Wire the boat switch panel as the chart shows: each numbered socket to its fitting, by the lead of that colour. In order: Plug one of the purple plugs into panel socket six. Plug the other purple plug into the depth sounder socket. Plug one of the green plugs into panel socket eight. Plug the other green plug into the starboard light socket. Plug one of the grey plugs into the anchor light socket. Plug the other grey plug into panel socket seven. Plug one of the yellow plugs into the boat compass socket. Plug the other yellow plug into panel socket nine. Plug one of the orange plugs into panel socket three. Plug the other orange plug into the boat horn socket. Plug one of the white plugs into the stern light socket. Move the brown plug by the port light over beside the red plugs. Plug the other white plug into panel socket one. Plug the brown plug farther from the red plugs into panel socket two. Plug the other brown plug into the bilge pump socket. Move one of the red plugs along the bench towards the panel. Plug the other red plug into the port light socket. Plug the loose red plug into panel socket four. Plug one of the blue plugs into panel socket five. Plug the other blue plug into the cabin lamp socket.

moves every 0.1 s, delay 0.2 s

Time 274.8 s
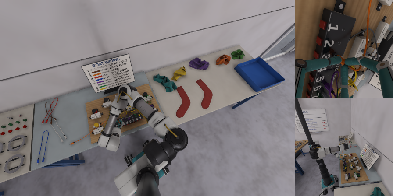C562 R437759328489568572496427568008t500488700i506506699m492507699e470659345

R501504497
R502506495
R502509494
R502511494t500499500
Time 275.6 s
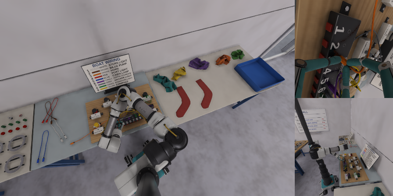C562 R437761327489568573496427568013t500487700i507510699m492511699e469662344

Ri492490497
hold
hold
R500500503i494491498m505492499
R499493506i498497500m502497500
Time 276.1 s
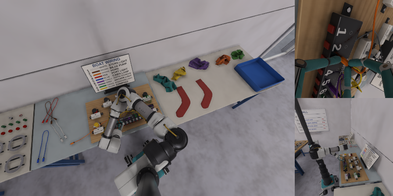C562 R437762327488567573496426567017t500487700i507513699m492514699e468663344

R499492507i500501500m499500500
Rt500498500i501503500m499503500
Rt500497500i502505500m498505500
Rt500496500i502503500m498503500
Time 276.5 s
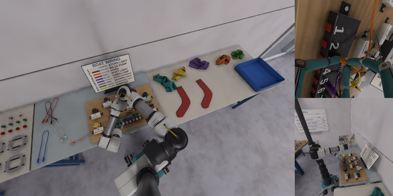C562 R437761327489568572496427568013t500487700i507510699m492511700e470661345

Rt500496500i505502500m496502500
R500498498i506498500m496497500
R500495495i505496500m496495500
R501492491i503496500
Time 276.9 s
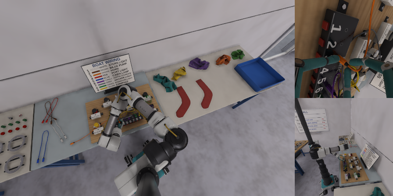C562 R437760328489568572496427568024t500482700i510515700m489516700e470660344

R502489487i501497500m499497500
R502487485i501498500e492492493
R501490489e493491494
Rm500499500
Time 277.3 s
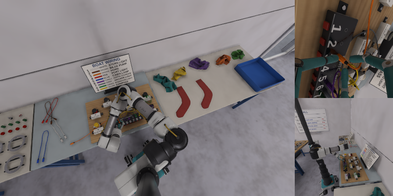C562 R438758326489569572496427569025t500481700i515511700m485511700e470660344

Rt500501500
R500499499
hold
hold
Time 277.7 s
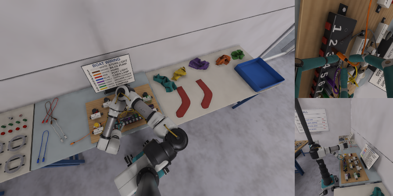C562 R438756323489569572496427569024t500482700i516509700m484509700e468658342

R500487498
R498475498498502500500e502475503
R490462497493506499500e506461505
R480458494487511499500e511462509
R467463490484515499500e512474509
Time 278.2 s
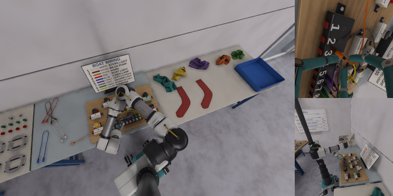C562 R438753323489569572496428569024t500482700i516509700m484509700e468655342

R457474487482516500500
R451486484481516500500
R448490484481515501500
R448495483482515503500
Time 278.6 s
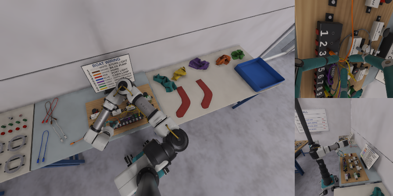C562 R429741320500580560506440580024t500482700i516509700m484509700e470644345

R449497483482515504500
R450498483482515505500
R450498484482515505500
R450498484483515506500
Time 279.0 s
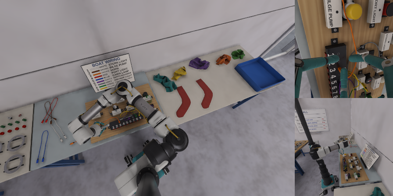C562 R413739313507591541523459588024t500482700i516509700m484509700e469648343

R450499484483516507500
R450499484484516509500
R451499484484516509500
R451498483484515510500
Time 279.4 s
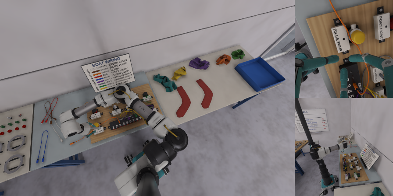C562 R396739306508598520541479589024t500482700i516509700m484509700e465654339

R452499483484515511500
R452500483485515512500
R452501483486515513500
R453504483486515513500
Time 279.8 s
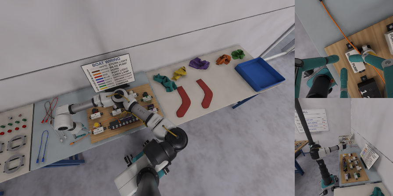C562 R379739300499600500558501582024t500482700i516509700m484509700e461660334

R454508482487516513500
R457516483487516514500
R461524484488516515500
R470534488489515516500
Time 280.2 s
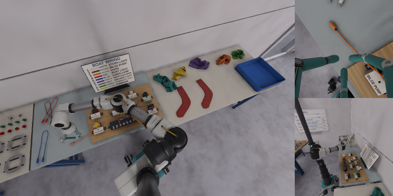C562 R362740293484597484570522568023t500482700i516509700m484509700e459666330

R481540492490514515500
R491540496493511512500
R497533498496508508500
R500520499498504505500
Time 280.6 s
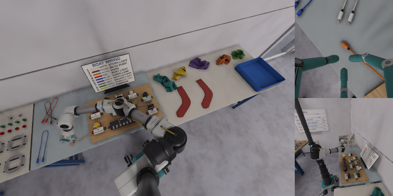C562 R349750289465591476575542550023t500482700i516509700m485509700e461678328

R501509498
hold
R500500499500500500500
R500499499
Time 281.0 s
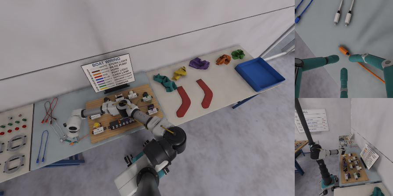C562 R348759288457587475575550543023t500482700i516509700m485509700e465685330

hold
R498504498498501503500
R493514497495502510500
R489525496492503516500
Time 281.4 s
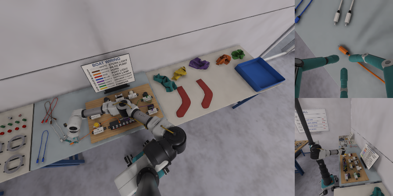C562 R348759288457587475575550543023t500482700i516509700m485509700e465685330

R487531495490503519500
R489531495492503516500
R493529496495502510500
R496521496
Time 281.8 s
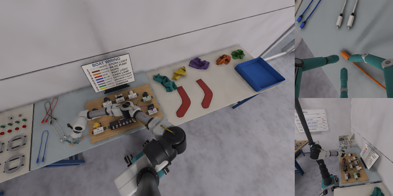C562 R343765287444577470568563537023t500482700i516509700m485509700e470695329

hold
hold
Rm499502501
R500502499i500503501m498503501
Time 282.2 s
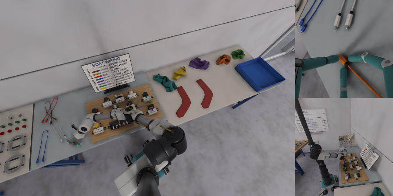C562 R341772286437571467563571533022t500482700i516507699m485507699e472703325

hold
Rt500505500i489496499m511495499
Ri486495497m514495497
Ri489496498m512496498
Ri496502500m505500499
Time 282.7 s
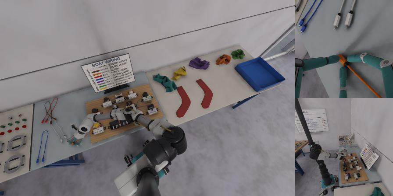C562 R340772286437570467562571533019t500483700i514506699m486506699e472703325

Rt500502499m505500499
hold
Ri497502500m506499499
Rm507498499
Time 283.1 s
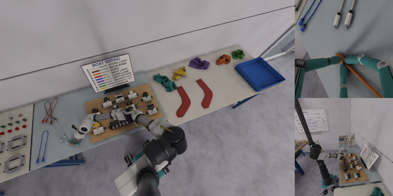C562 R341773286437571467563571533008t500487700i509504699m492504699e472704325

Rt500499500i498503500
Rm507498498
hold
hold
